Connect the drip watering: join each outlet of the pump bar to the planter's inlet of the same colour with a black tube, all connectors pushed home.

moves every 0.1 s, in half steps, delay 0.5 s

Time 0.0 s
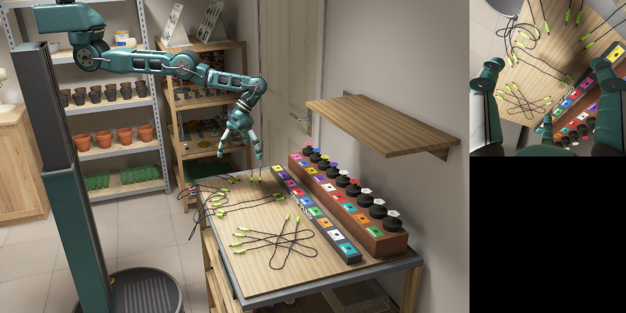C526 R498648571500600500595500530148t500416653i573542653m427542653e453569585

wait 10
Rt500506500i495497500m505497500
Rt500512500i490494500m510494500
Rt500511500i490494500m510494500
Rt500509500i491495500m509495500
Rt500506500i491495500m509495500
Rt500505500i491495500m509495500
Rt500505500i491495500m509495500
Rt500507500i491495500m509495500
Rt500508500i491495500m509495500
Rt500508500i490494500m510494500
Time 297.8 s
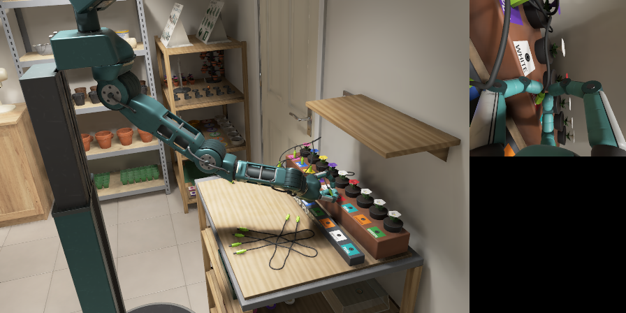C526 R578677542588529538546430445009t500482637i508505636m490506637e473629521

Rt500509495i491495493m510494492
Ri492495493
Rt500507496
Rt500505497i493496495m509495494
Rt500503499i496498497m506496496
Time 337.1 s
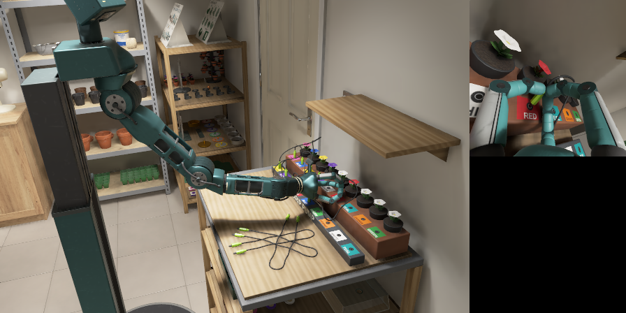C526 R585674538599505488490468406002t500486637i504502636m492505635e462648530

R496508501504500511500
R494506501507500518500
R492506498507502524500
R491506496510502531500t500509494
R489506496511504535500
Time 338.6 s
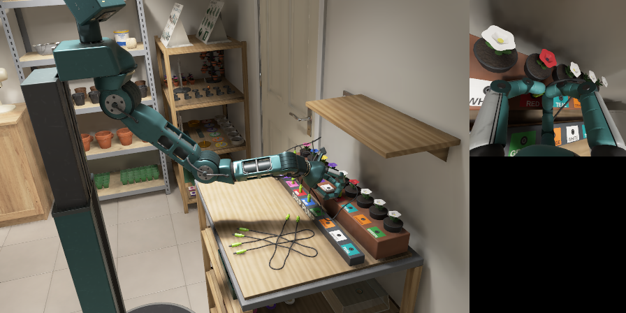C526 R584675537584554489497484401002t500486639i504502635m492505635e469643529

R494530499t500518486i483490484m517490486
R492540498t500522481i479488477m521488479
R490548498i478487477
R490554498m522488479
R493554496
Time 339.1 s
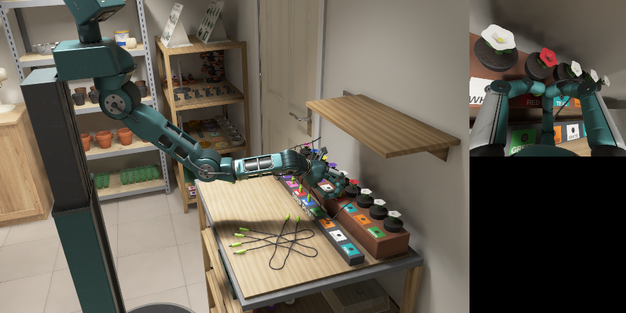C526 R583675537582555489497484401002t500486639i504502635m492505635e470641529

hold
hold
R495554497
hold
R495552497
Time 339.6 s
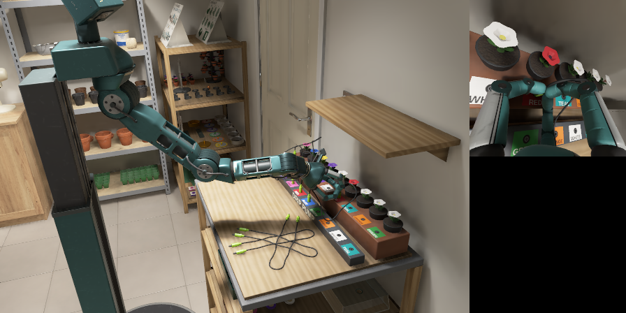C526 R583676537584554489497484401001t500487639i504502634m492504634e469641529

R496544497
R498534498
R503524496
R505514497
R507516495
R507520495
R503530495
R501540496
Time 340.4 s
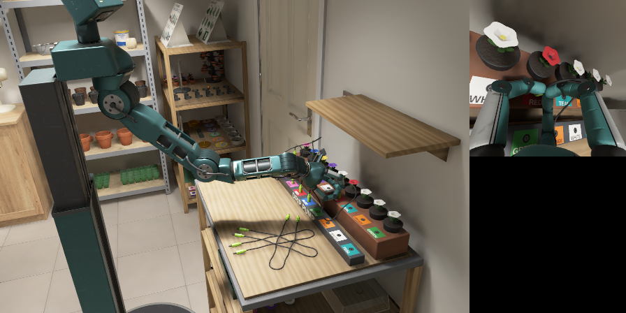C526 R583676537583555489497485401001t500487639i504502634m492504634e469642529

R499548496
R497554495
Rt500521481
R496554497
hold
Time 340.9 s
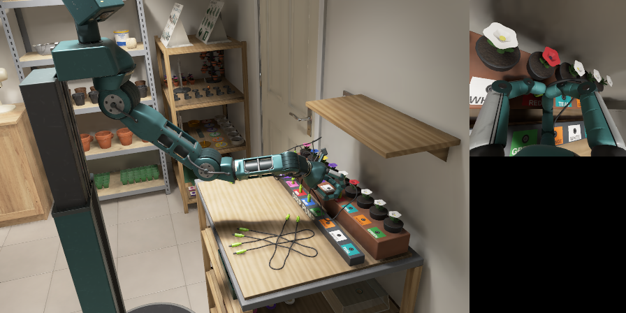C526 R584676537583555489498484401001t500487639i504502634m492504634e470640529

hold
hold
R498544498
R498534498
R500518498
R500504498
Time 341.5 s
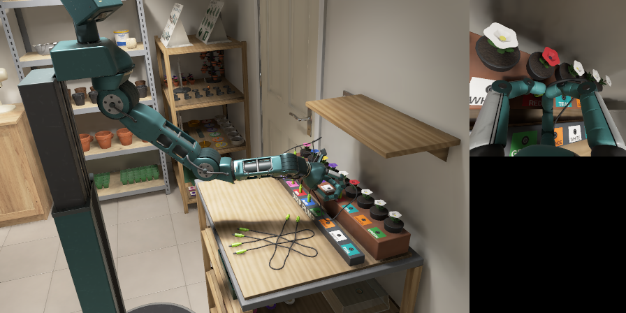C526 R584676537584554489497484401001t500488639i504502634m492504634e470641529

R502492498
R502484498
R502484498
Rt500521480m522487479
hold
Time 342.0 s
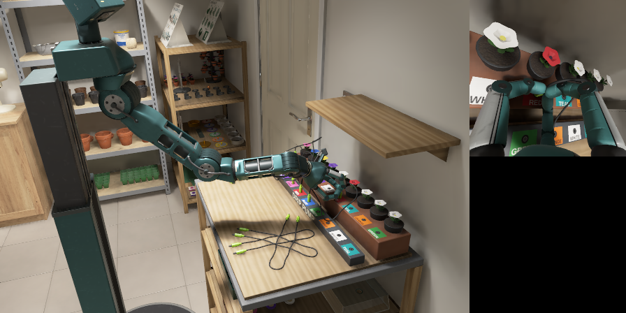C526 R584676536582556489498484401001t500488639i504502634m492504634e470641529

Rt500522480i477487477
hold
Ri477487476
Rm523487478
hold
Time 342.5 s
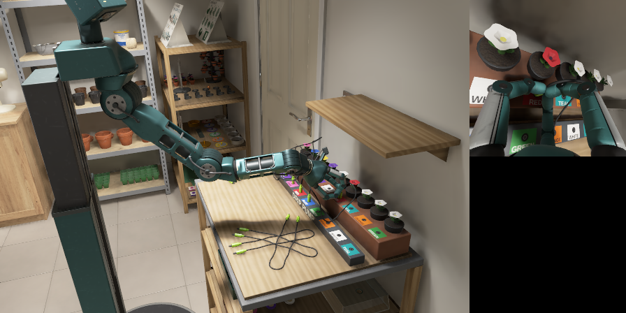C526 R584676537581558489498484401000t500488640i504502635m493504635e470641529

hold
Rt500523479m523487477
hold
hold
Ri477486475
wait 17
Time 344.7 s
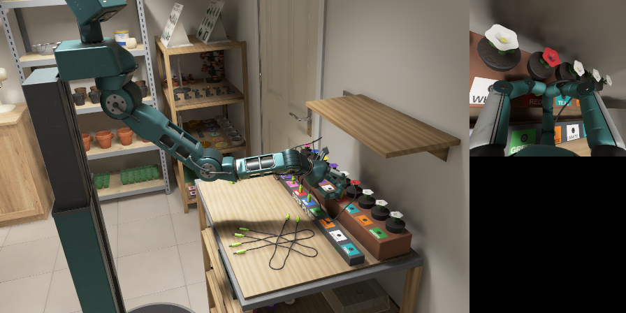C526 R584675536581557489498484401000t500488640i503502636m493504636e470641529

R498490500500500500500
Rt500520482i480488479m520488481
Rt500508489i494496491m508496491
Rt500495496i510506499m493504499
Rt500491498i515509501m489507501
Rt500490499i517510502
Rt500493499i514508502
Rt500498499i510506501
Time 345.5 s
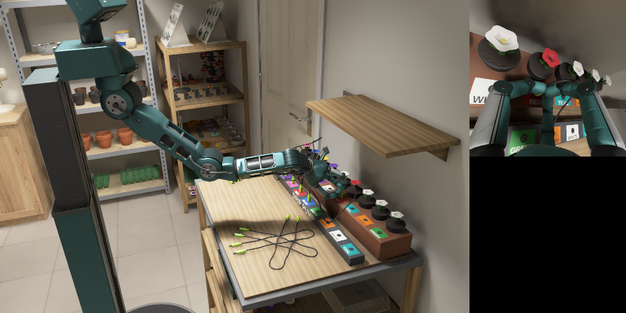C526 R584675536581557489498484401000t500488640i503502636m493504636e471640529

hold
Rt500501500
Ri501500500
R492502500i499499500
R485502503i498499500
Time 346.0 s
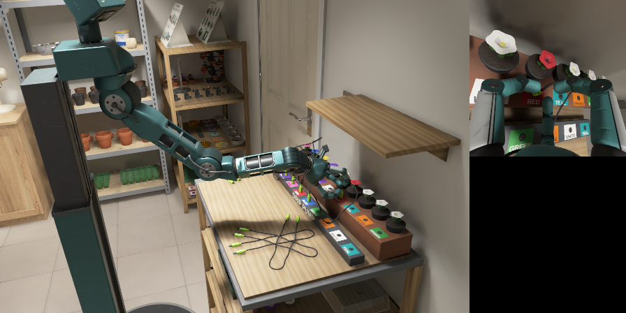C526 R584673536582557489498484401026t500478637i519511636m483510636e471640529

R474500505i496497500
R464494505i495497500
R454488507
R450480506
R456480505
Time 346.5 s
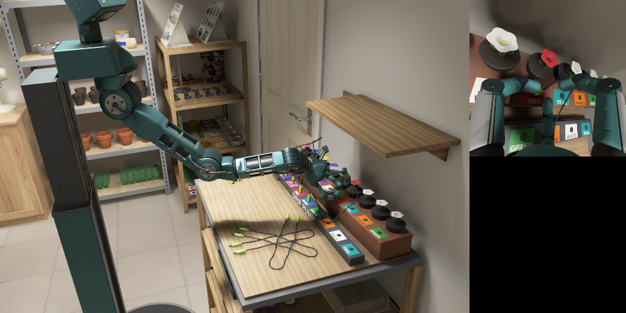C526 R584674536581557489498484401030t500478636i524514636m482510637e470641529

R471484504
R485492503
hold
hold
R500498500
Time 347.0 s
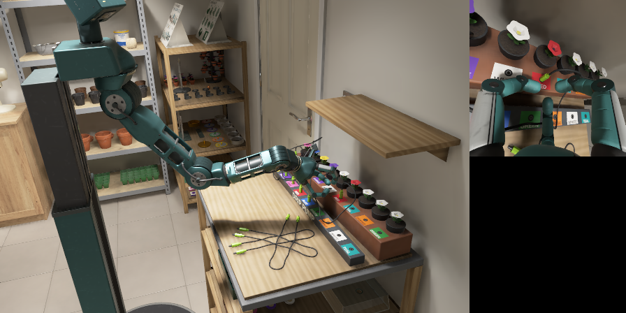C526 R575672538581557489498484401026t500478636i519511637m482510637e461649529

hold
hold
R501502504501498496500
R500504508500498490500
R498506512498496477500
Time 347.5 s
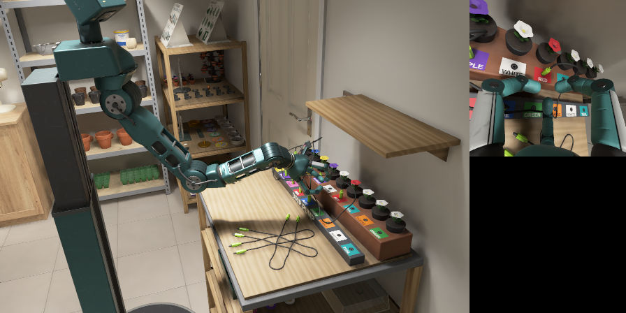C526 R569669538581557489498484401026t500478636i519511636m482510637e458651530

R495506515499494465500
R487506512496498460500
R479504502494502458500
R478504496495504464500
R481504492495506476500
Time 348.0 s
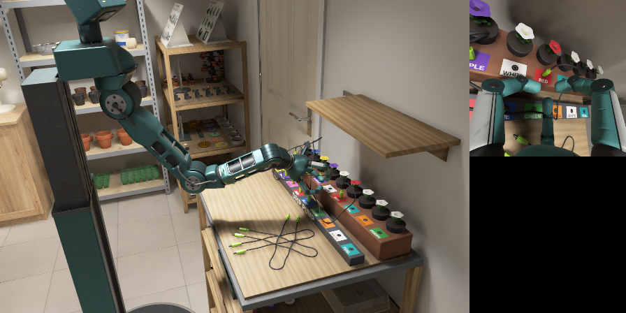C526 R569669539582556490498484401026t500478636i519511636m482510637e457652530

R489502494497504487500
R495502497
hold
hold
R502500500
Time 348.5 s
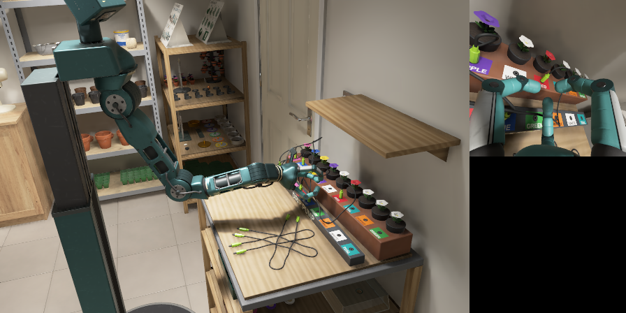C526 R566670541597523489493482402026t500478636i518511636m482510637e443660531

R510502500503502505500
R519506498508502512500
R535510497514502523500
R548516493518504534500
R551514490521506539500
R547510487521508539500
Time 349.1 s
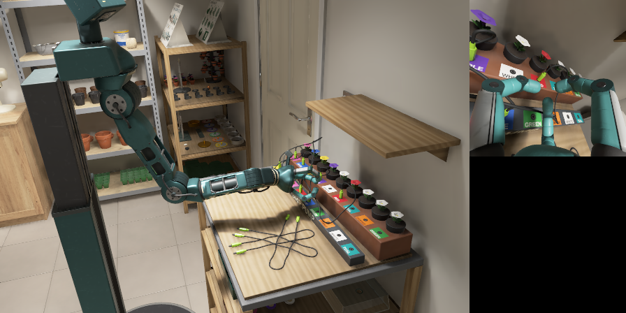C526 R564670540598518487490481402026t500478636i518511636m482510637e440662531

R543506488516506532500
R538504491510504520500
R532504492506502509500
R526504495502502502500
R517502497
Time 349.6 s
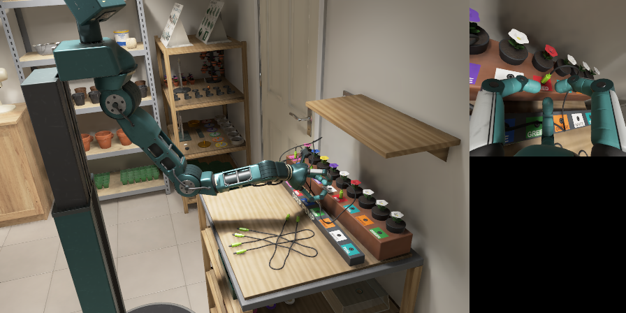C526 R574674539590541487490492401026t500478636i518511636m482510637e454654530

R511500498
hold
hold
R502500500
hold
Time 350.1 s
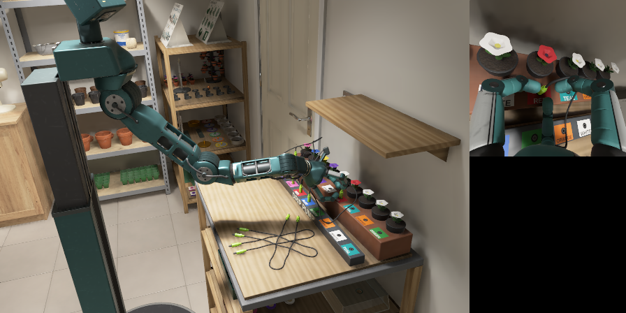C526 R584676536581557488487499401026t500478636i518511636m482510637e468643529

hold
Rt500502500i498499500m503499500
Rt500504500i496498500m504497500
Rt500504500i496498500
Rt500504500i496497500m505497500
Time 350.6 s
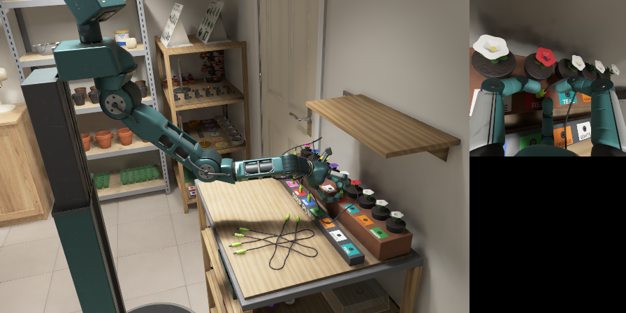C526 R585676536581557488487498401026t500478636i518511636m482510637e470641529

Rt500504500i496497500m505497500
Rt500504500i496497500m500500499
Rt500504500i495497500m499501499
Rt500499500i495497500
Ri495497500
R500500500i495497500
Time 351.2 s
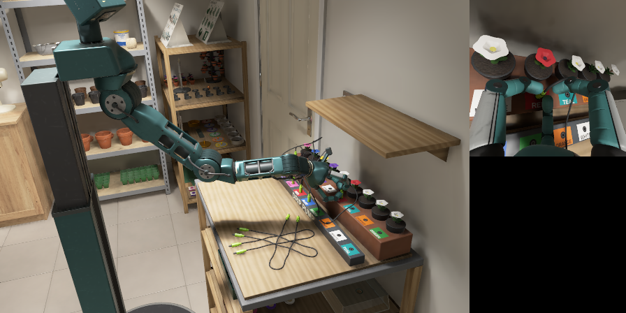C526 R585676536581557488487498401016t500483636i514508637m486508637e470641529

Ri495497500
Ri495497499
Ri495497499
Rt500504498i494497495m505497497
Rt500512492i486492486m514492489
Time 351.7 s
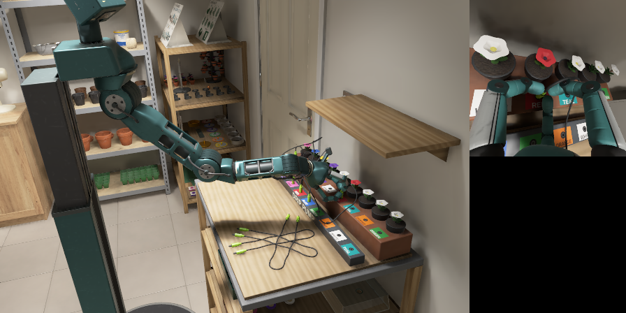C526 R585676536581557488487498401011t500484637i508504637m485508637e470641529

Rt500518487i480488476m521488481
Ri480488478m518489484
Rt500512493i483490484m515491488
Rt500509496i486492488m512493491
Rt500507497i488493491m510494493
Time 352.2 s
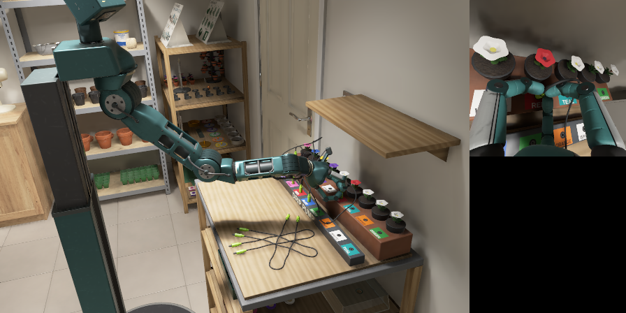C526 R585676536581557488487498401005t500485636i503502637m487507635e470641529

Rt500505498i491495493m507496495
Rt500501500i497498498m502499499
R498506500t500501500
R496508499
R496510497
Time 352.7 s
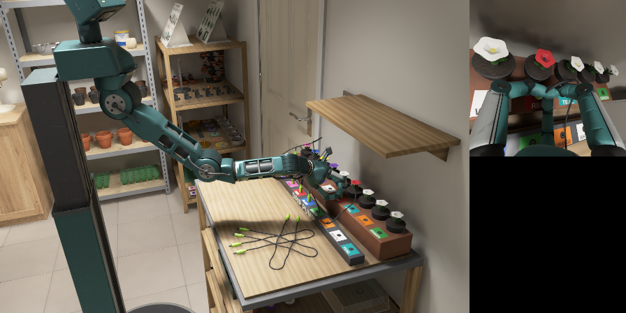C526 R585676536582557488487499401000t500490634i501501635m491505634e470641529

R495512497
hold
hold
hold
R498518500
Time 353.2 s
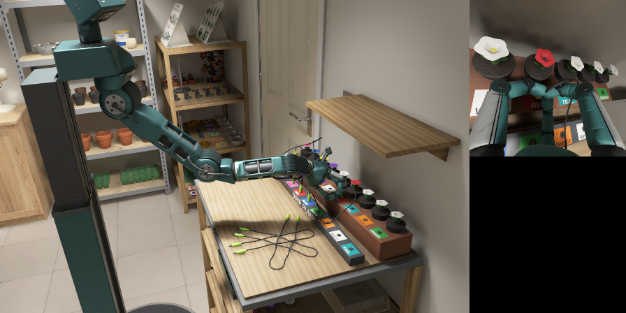C526 R585676536582556488487499401000t500489635i501501635m491505635e470641529

R496526501
R494534501
R494544501
R494550501
R494554501
hold
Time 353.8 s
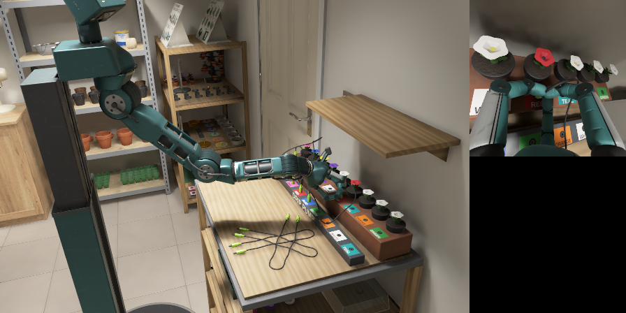C526 R585676536582556488487499401000t500489635i501501635m491505635e469642528

R493552503m502499499
hold
hold
R497540504
R500528502
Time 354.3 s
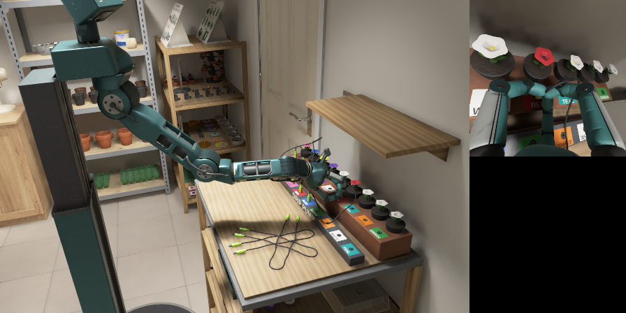C526 R585676535583554488486499401000t500488634i502501635m492505634e470641528

R504518503
R506514501
R504522501m503498499
R500532500i495497497
R498542502t500504499m504498498
R498550502t500505499i494496496m505497498
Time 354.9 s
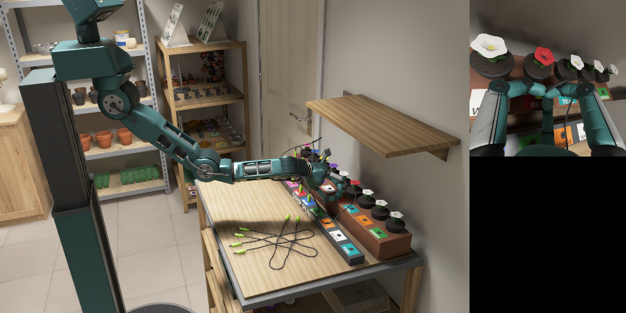C526 R585676535582555488486499401001t500487635i502501635m491505635e470641528

Rt500505498i493496495m505497497
R497550504t500506498i492496495m506497497
Rm507496497
Rt500507498i491495494m507496496
hold
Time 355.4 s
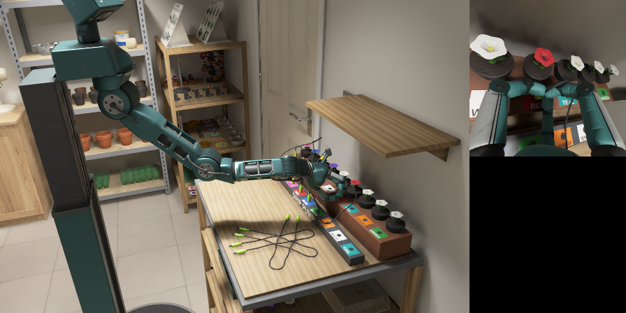C526 R585677536583555488486499401001t500487635i502501635m491505634e471640528

R498542502
R498532502t500504499i495497497m504498499
R500518502
R500502500
R500494500t500503499i495497497m503498498
R502486498m503498498
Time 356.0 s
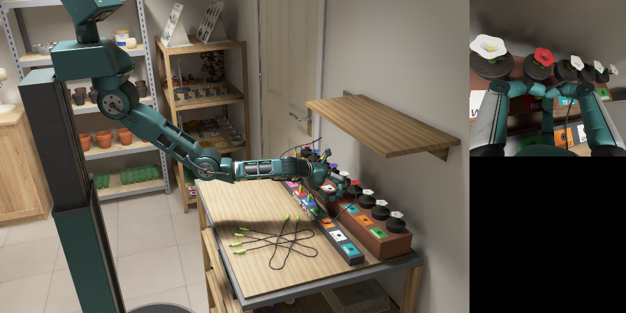C526 R585677536583555488486499401000t500488635i502501635m491505634e471640528

R500486498
hold
Rt500504498m504497497
Ri494497495m505497497
Rt500505497
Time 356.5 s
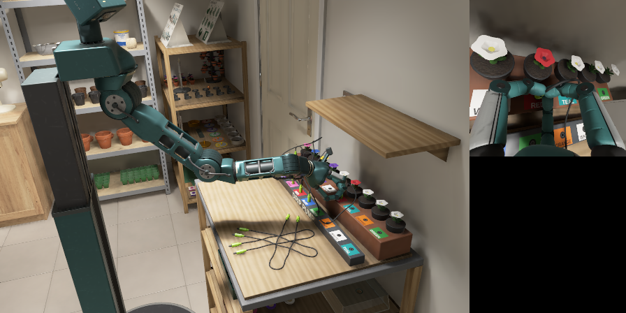C526 R585676536581557488487499401001t500487636i502501636m491505635e470641528

R500492500500500500500t500501498i499500497m502499498
Rt500495500i509505499m496502500
Rt500492501i516509500m492505501
Rt500492500i516509500m492505501
Ri514508501
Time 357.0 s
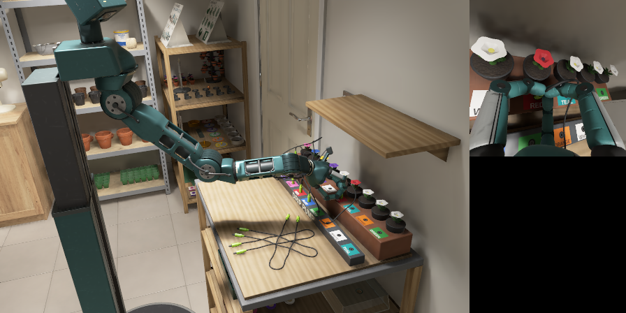C526 R585675536581557488487498401000t500488636i502501637m490506636e470641528

Rt500498499
hold
Rt500501500
hold
R496500501i500500501
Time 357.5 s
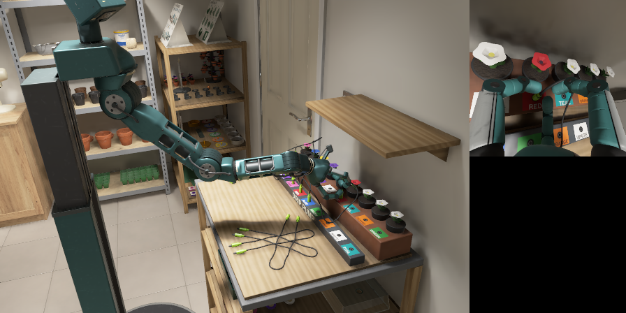C526 R586674536582557488487498401022t500479637i516509636m483510636e470641528

R489500502i499499500
R481500504i498499500
R469494512i497498500
R459486520
R456476524
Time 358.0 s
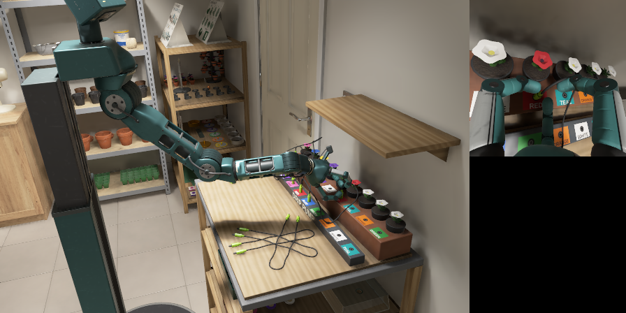C526 R585674536581557488487498401028t500479636i521512636m482511636e470641528

R456472526
R467478522
R479486514
R491492506
hold
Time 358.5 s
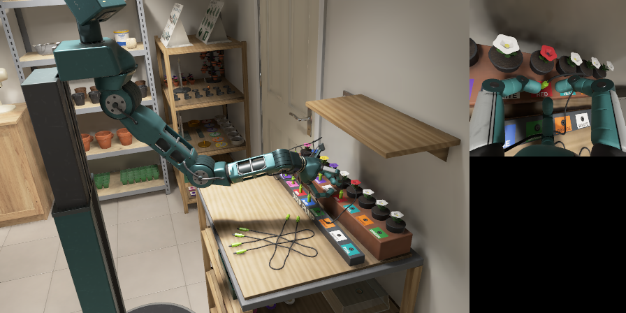C526 R578672539581557488487498401026t500479636i519511637m482511636e464647530

R500500500
hold
R498500502
R489496502
R474490505
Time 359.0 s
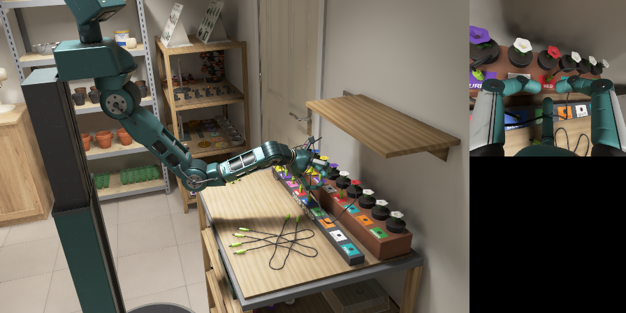C526 R571668543581557488487498401026t500479636i518511637m482511636e458652532

R449480508500498500500
R431474508
R421472506
R422474505
R440480502500502500500
R463488501
R484496501
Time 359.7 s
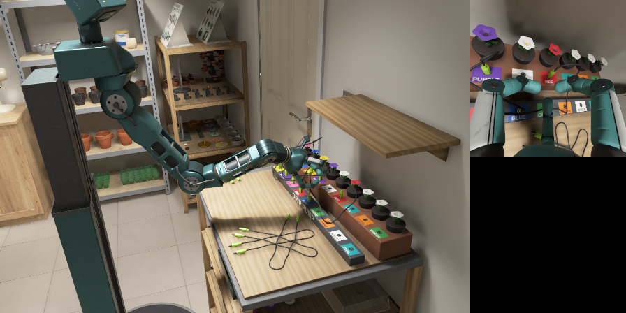C526 R565665544581557489487498401026t500479636i518511637m482511636e454655532

hold
R500500500
hold
hold
hold
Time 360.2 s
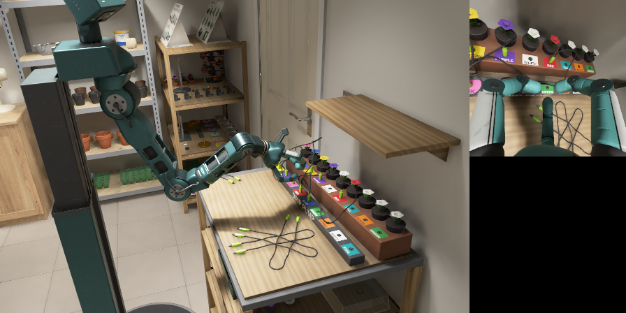C526 R548659545581557488487499401026t500479636i518511637m482511636e442661532

Re494492501
R500502500e490484500
Re488480500
Re486476499
Re484472499
Re484468499
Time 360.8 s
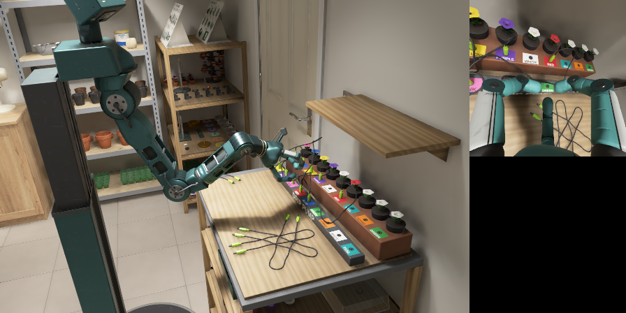C526 R547659545581557488487498401026t500479636i518511637m482511636e442661533

Re484466499
Re486464499
Re486464499
R500500500e488464500
Re490466500
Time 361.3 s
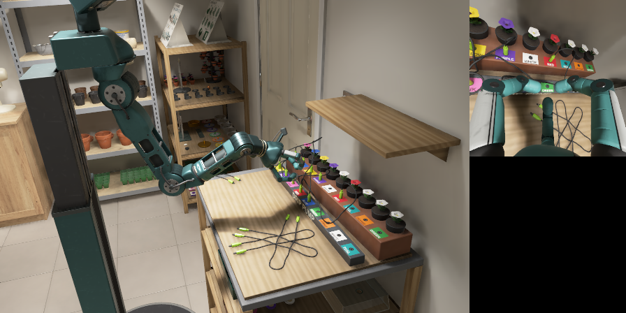C526 R547659545581557488487498401026t500479636i518511637m482511636e439655532

Re492470500
Re494476501
R500498500e496482499
Re498486500
hold
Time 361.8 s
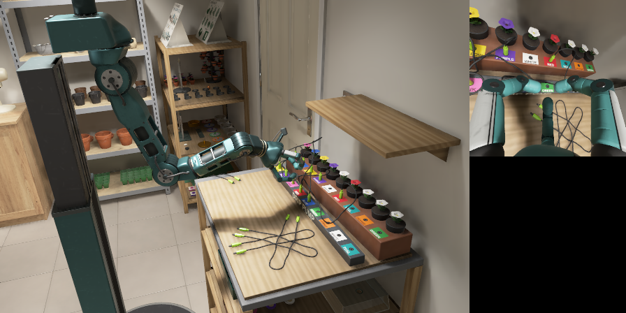C526 R547659545581557488487498401026t500479636i518511637m482511636e435645532

hold
hold
hold
R489504516497494505500
R475510534492484511500
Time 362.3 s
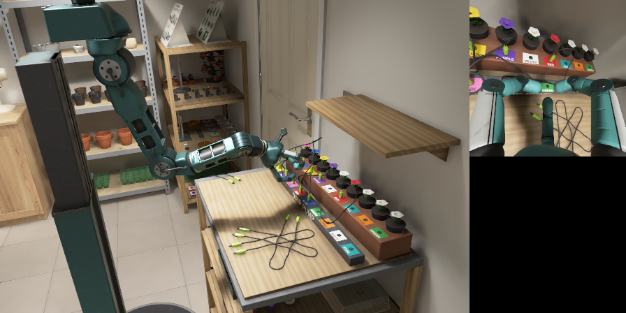C526 R547659545581557488487498401026t500479636i518511637m482511636e433639532

R456518558486474518500
R440526576481464525500
R428530585478456530500
R421532588477454532500
R419532588476452530500
R417532587476448530500
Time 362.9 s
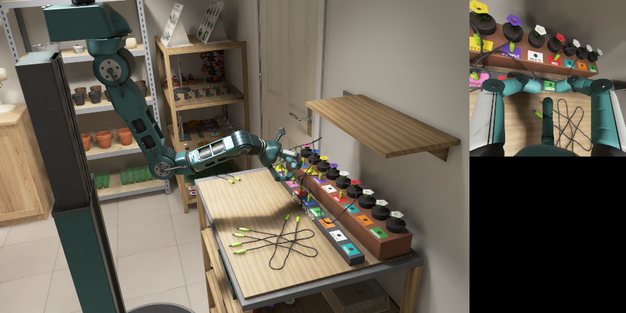C526 R545660548580560491492495400026t500479636i518511637m482511636e433639533

R415532585478448530500
R415534585478446530500
R416536583480444529500
R414540581480446527500
R418542573483448525500
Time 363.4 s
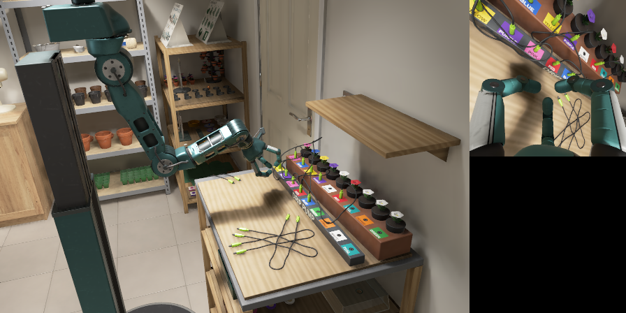C526 R524669571563578505534478409026t500479636i518511637m482511636e433639538

R422542564485452523500
R439534547490464518500
R461522531494476511500
R481512514497488505500
hold
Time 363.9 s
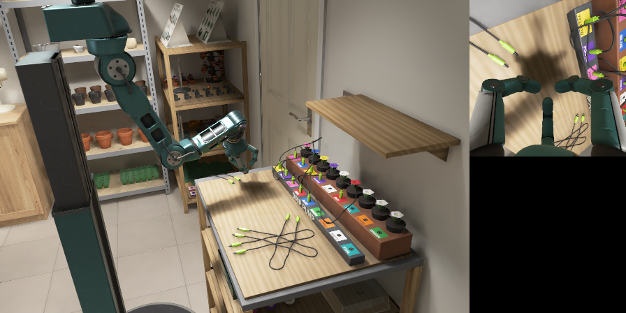C526 R500679594536593512579477443026t500479636i518511637m482511636e437636547

hold
hold
hold
R505508505498488500500
R512520511494474499500
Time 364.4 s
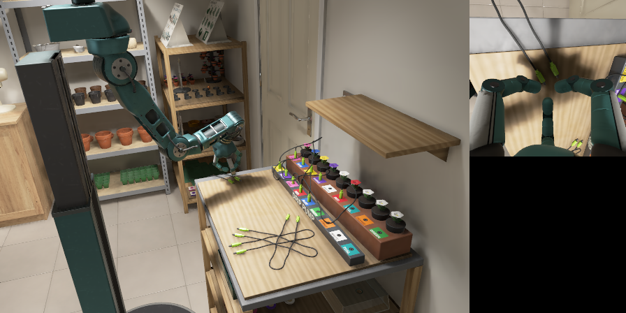C526 R486687605519598511595484471026t500479636i518511637m482511636e439634555

R513534517488454500500
R510540520484436501500
R500536518483426505500
R487528512483424511500
R479520502485432515500
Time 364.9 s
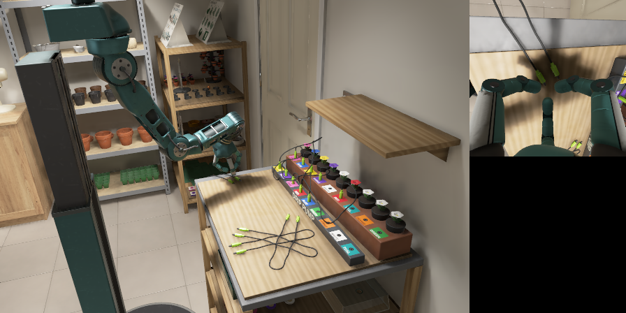C526 R486688606519598511595484475026t500479636i518511637m482511636e439633555

R476514497489446514500
R482514496494468509500
R491518496497486504500
R496514497500496500500
R498510500
